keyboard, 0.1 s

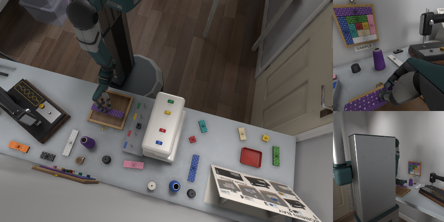R -271 1062 377, 37 68 -63, -86 -1 -51, 1, tips 17 36 124, 16 60 125, 7 44 64. Base. Camera 1141, 5 94 33, 100 -5 0

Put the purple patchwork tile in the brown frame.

> a3 f6 s9 x1
